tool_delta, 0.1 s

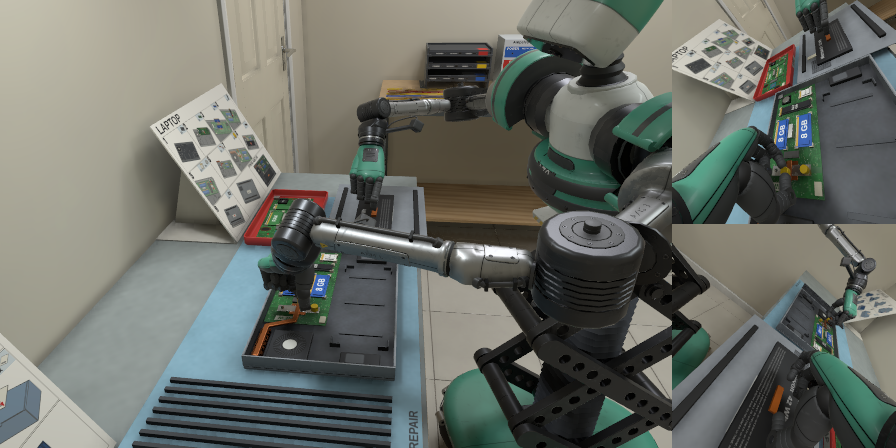R 80 481 1000, -1 100 0, -14 0 -99, 29, tips 16 16 107, 16 77 108, 6 43 74, -10 40 66, -22 39 60. L -71 488 643, 3 100 0, 35 -1 -94, 1, tips 18 -35 106, 18 -57 108, 6 -45 63, -10 -42 56, -22 -42 51. Base. Camera 1330, -1 47 88, 100 2 0

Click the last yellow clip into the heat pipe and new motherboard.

R500500500500500500499t500500499i500500500m500500500r500500500l500500500 L478480502500499500499t501494498i501506496m500500500r500500500l501500501 B500500500
